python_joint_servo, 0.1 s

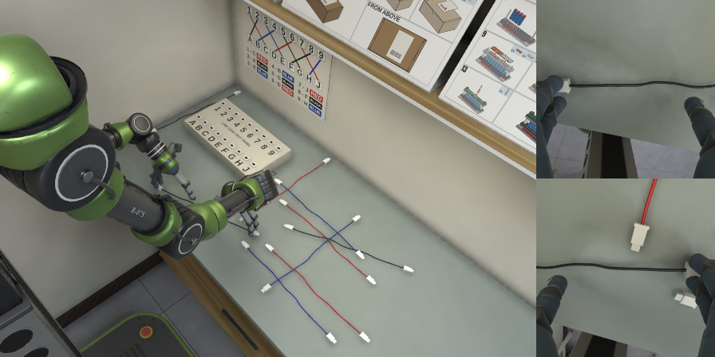R joints -14 18 49 49 -79 69, 490 -17 36, -5 13 -99, 32 -94 -14, 122, tips 0 -70 146, 12 69 146, -12 70 146. L joints 12 -7 81 50 -75 82, 419 191 41, 4 -13 -99, 31 -94 14, 122, tips 0 70 145, 12 -69 147, -12 -69 146. Torso joints 817. Base. Camera 10 -735 1218, 43 49 -76, 76 -65 0
right.servo_j([-0.238, 0.317, 0.859, 0.857, -1.375, 1.211])
right.gripper.move(0.122)
right.move_thumb(0.000, -0.070, 0.146)
right.move_index(0.012, 0.069, 0.146)
right.move_middle(-0.012, 0.070, 0.146)
left.servo_j([0.211, -0.116, 1.412, 0.869, -1.310, 1.438])
left.gripper.move(0.122)
left.move_thumb(0.000, 0.070, 0.145)
left.move_index(0.012, -0.069, 0.147)
left.move_middle(-0.012, -0.069, 0.146)
torso.move(0.817)
base.move(0.000, 0.000, 0.000)

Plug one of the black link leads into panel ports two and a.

right.servo_j([-0.238, 0.317, 0.860, 0.857, -1.375, 1.211])
right.move_middle(-0.012, 0.070, 0.147)
left.servo_j([0.210, -0.109, 1.388, 0.874, -1.297, 1.424])
left.move_thumb(0.000, 0.070, 0.146)
left.move_index(0.012, -0.070, 0.146)
left.move_middle(-0.012, -0.069, 0.147)
